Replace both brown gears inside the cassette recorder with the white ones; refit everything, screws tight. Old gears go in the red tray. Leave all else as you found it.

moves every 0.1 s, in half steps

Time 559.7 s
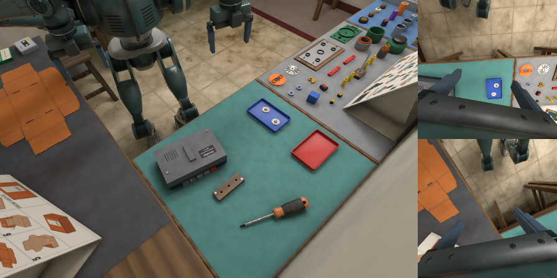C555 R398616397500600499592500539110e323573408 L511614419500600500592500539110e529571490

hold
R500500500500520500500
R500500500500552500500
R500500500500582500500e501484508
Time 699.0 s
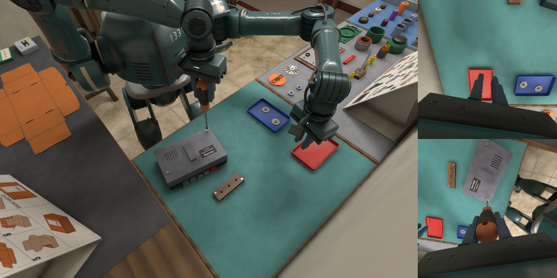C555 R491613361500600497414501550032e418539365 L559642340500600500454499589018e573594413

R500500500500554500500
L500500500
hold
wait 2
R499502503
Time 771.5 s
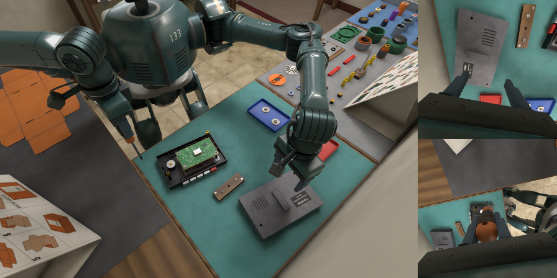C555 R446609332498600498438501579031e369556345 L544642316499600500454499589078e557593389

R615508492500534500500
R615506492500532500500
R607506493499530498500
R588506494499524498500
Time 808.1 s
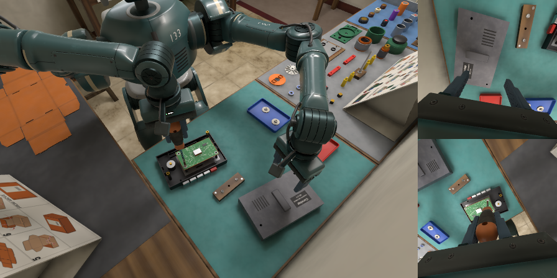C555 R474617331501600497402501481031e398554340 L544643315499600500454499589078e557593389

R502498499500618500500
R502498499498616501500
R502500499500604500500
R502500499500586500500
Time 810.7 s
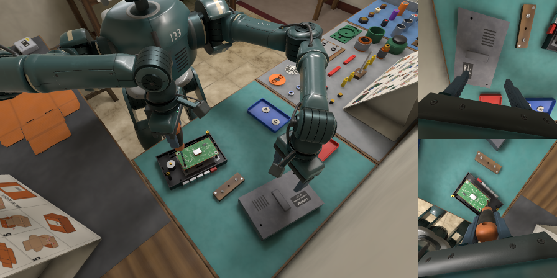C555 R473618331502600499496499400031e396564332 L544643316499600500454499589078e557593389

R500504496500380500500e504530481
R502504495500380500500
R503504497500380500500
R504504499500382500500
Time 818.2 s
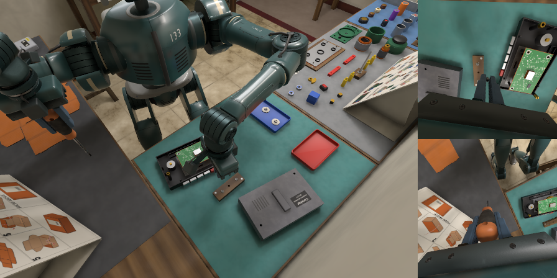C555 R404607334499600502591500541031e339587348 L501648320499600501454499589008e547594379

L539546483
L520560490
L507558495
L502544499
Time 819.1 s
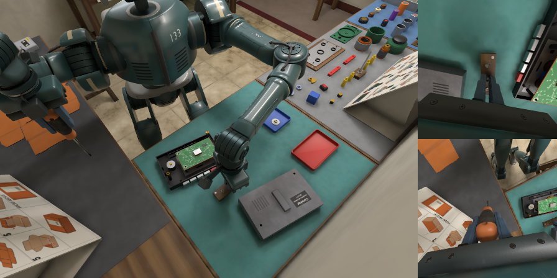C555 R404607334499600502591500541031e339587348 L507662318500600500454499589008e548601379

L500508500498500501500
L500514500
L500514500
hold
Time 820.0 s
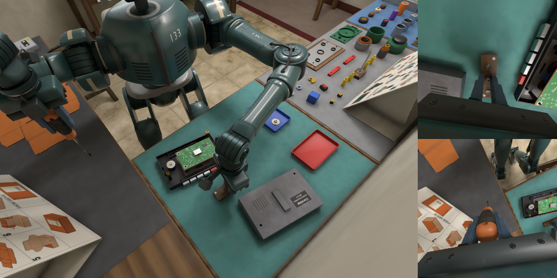C555 R404607334499600502591500541031e339587348 L507664317499600499454500589017e549602380

hold
hold
hold
L499480503
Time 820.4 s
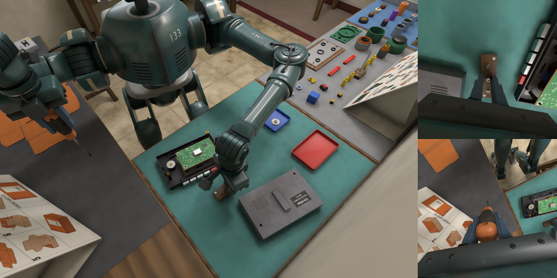C555 R404607334499600502591500541031e339587348 L507664317499600499454500589017e549602380

L497456503e499472503
Re500494504 L497434503
L495434508500500500510
R502498499 L481448522
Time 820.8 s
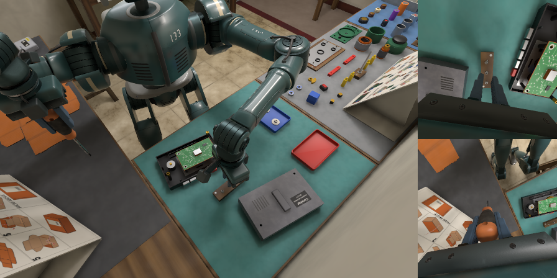C555 R404607334499600502591500541031e339586348 L506653318499600500454500589018e549596380

L464470540
L446488559
L434496573
L427500577
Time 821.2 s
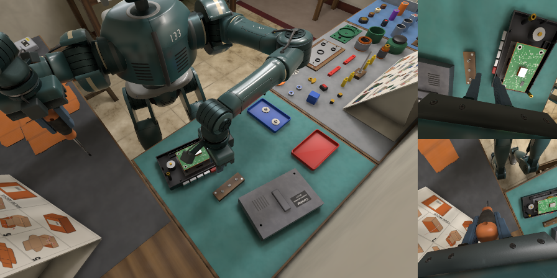C555 R405606334499600502591500541031e339586348 L495649329499600499454500589028e549592382

L430500574
L444500560
L463502542
L481502522
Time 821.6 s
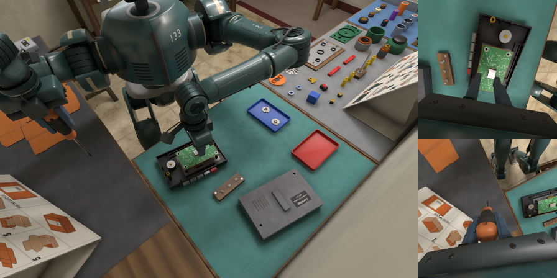C555 R405606334499600502591500541031e339586348 L484649342499600499454500589028e548591381

L492500507
hold
hold
L500516500
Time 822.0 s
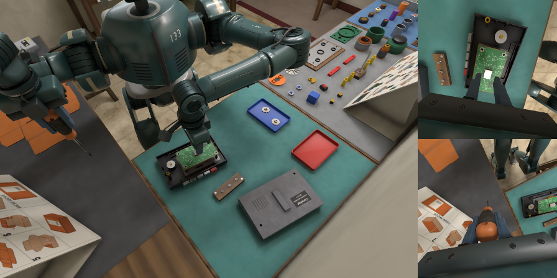C555 R405606334499600502591500541031e339586348 L482649343499600500454500589028e547591381

L500532500
L500534500e499510496
L500526500
L500514500
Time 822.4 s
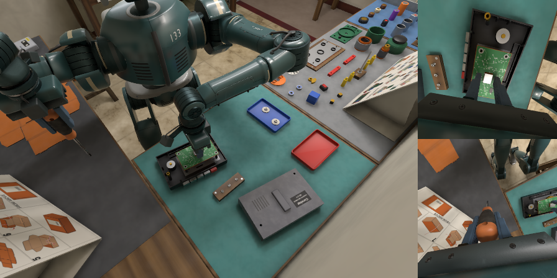C555 R405606334499600502591500541031e339586348 L482654343499600500454500589028e547593380

hold
hold
L500500500500498500472
hold
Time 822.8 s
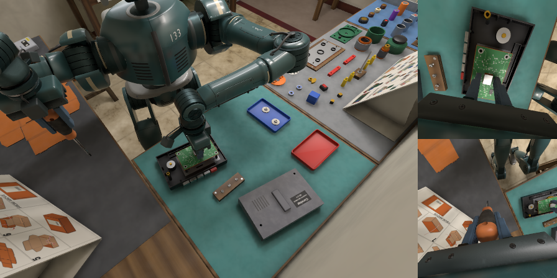C555 R405607334499600502591500541031e339586348 L482655343499600500454500589025e548594380

L500500500500500500500
hold
hold
hold
L499490498
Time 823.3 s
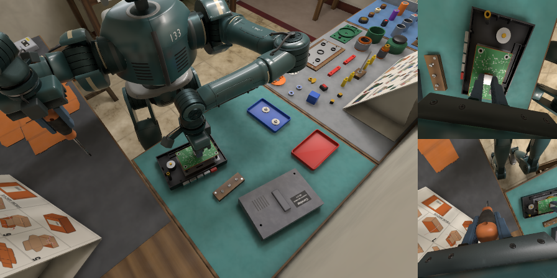C555 R405606334499600502591500541031e339586348 L482655343499600500454500589017e548594380

L501478497
L507466495
L517464494
L533472485
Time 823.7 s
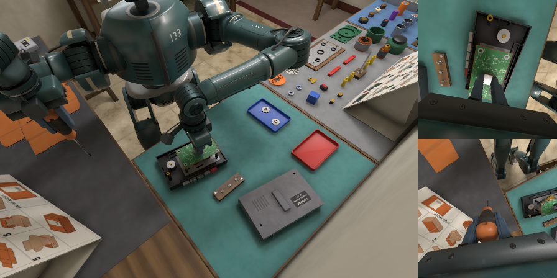C555 R405606334499600502591500541031e339586348 L484650342499600500454500589017e548591381

L547484478
L549494477
L538500481
L520500490
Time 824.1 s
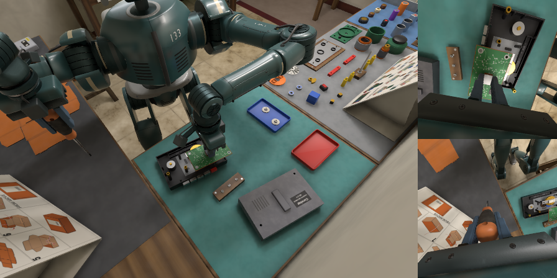C555 R405606334499600502591500541031e339586348 L493647338499600500454500589017e552591384

L507500497
hold
L500500500
L503500503
L518500519
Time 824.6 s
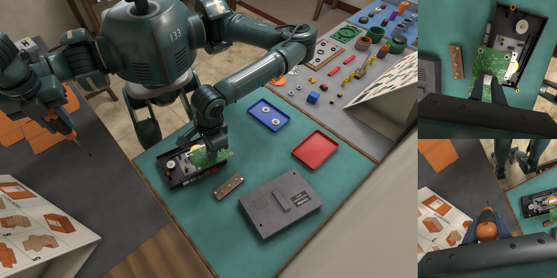C555 R405607334499600502591500541031e339586348 L494647337499600500454500589017e553591385

L540500538
L562498562
L576498576
L579502579e565502593
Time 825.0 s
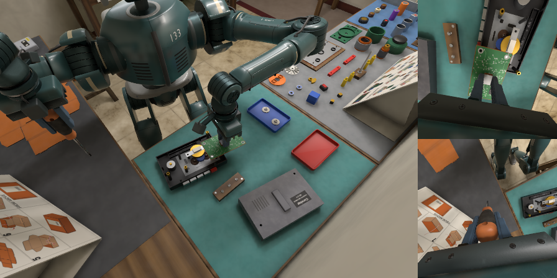C555 R405607334499600502591500541031e339586348 L505647349499600499454500589017e564592397

L572512571501502497500
L552532551
L531554531
L513570512
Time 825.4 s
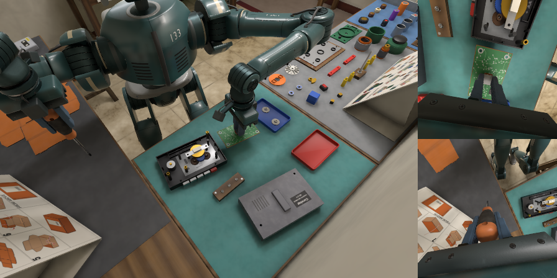C555 R405606334499600502591500541031e339586348 L516654360500600500455500589017e572596411

L503572503
L500558500
L500536500
L500516500
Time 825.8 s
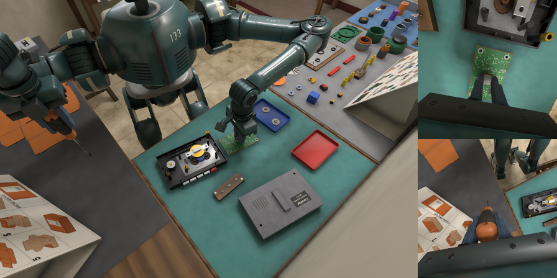C555 R405606334499600502591500541031e339586348 L517665361500600500455500589017e572601410

hold
L500502500
L500502500500500500500
L500502500500500500511
hold
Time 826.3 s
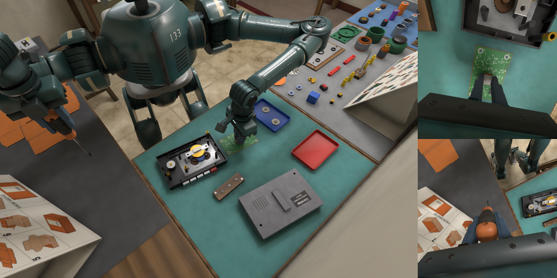C555 R405606334499600502591500541031e339586348 L517666361500600500455500589019e573602410

hold
hold
hold
hold
L500474500
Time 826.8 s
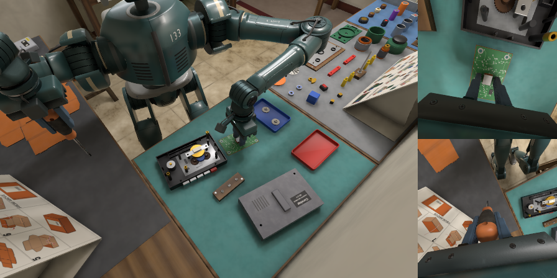C555 R405606334499600502591500541031e339586348 L517666361500600500455500589028e573602410

L500446500
L497428499e497462503
L490428497500500500496
L470448488
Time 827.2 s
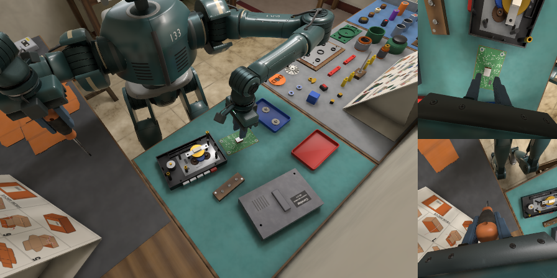C555 R405606334499600502591500541031e339586348 L516653360500600499455500589024e572595411

L443470479
L417490468
L400498461500498500500
L392500458e424486407
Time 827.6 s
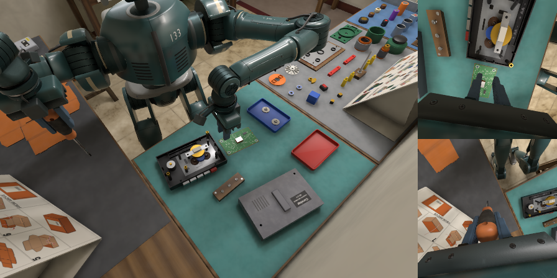C555 R405606334499600502591500541031e339586348 L501649354500600500454500589024e563592396

L395500461e422484419
L415500468
L440500478
L470500488
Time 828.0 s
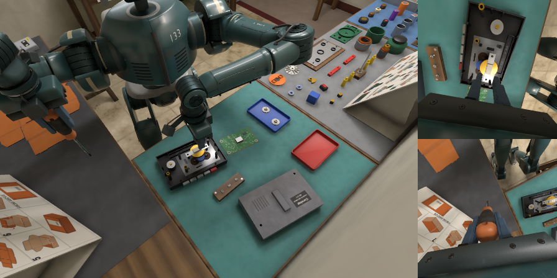C555 R405606334499600502591500541031e339586348 L483649347500600500454500589024e549590382

hold
hold
hold
hold
